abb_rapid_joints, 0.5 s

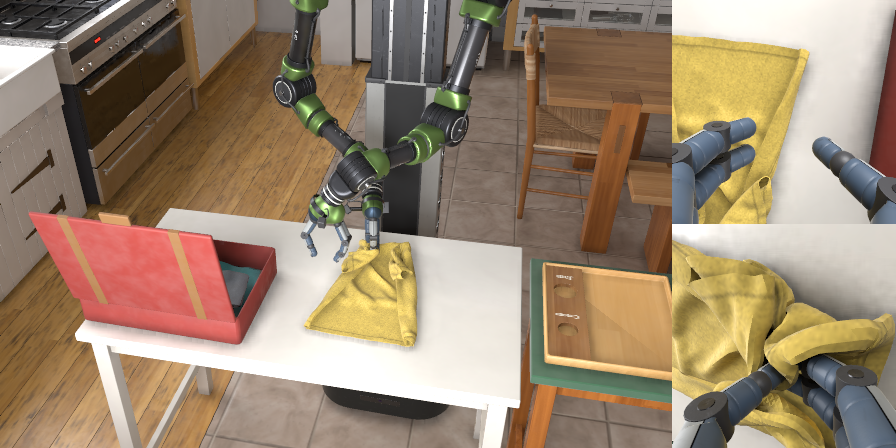R joints -62 -23 90 -82 -44 -78, 331 -17 36, 46 11 -88, -86 -21 -47, 0, tips 0 -4 145, 12 3 146, -12 4 148. L joints -30 18 79 31 -70 112, 550 -95 167, 18 0 -98, -1 -100 0, 44, tips 0 31 146, 12 -30 147, -12 -30 146. Torso joints 767. Base. Camera 1949 289 1232, -80 -21 -56, -24 97 -1
T_ROB_R: MoveAbsJ [-62.0,-23.3,89.9,-82.0,-44.2,-78.5], vmax, fine, tool0;
T_ROB_R: g_MoveTo 0.0;
T_ROB_R: Set_thumb [0.0,-4.4,145.1];
T_ROB_R: Set_index [11.5,3.4,146.4];
T_ROB_R: Set_middle [-11.5,3.9,147.7];
T_ROB_L: MoveAbsJ [-29.7,17.7,79.3,31.4,-70.2,112.0], vmax, fine, tool0;
T_ROB_L: g_MoveTo 44.0;
T_ROB_L: Set_thumb [0.0,31.2,145.7];
T_ROB_L: Set_index [11.5,-30.0,146.8];
T_ROB_L: Set_middle [-11.5,-29.8,146.4];
Set_torso [767.2];
Set_base [0.0,0.0,0.0];

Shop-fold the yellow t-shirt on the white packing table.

T_ROB_R: MoveAbsJ [-75.3,-23.7,90.4,-78.4,-56.2,-75.9], vmax, fine, tool0;
T_ROB_R: Set_thumb [0.0,26.5,124.5];
T_ROB_R: Set_index [11.5,-20.4,132.2];
T_ROB_R: Set_middle [-11.5,-23.9,131.2];
T_ROB_L: MoveAbsJ [-29.7,17.6,79.4,31.4,-70.2,112.0], vmax, fine, tool0;
T_ROB_L: Set_thumb [0.0,31.3,145.7];
T_ROB_L: Set_index [11.5,-30.1,146.7];
T_ROB_L: Set_middle [-11.5,-29.9,146.4];
Set_base [32.5,-9.5,-0.1];
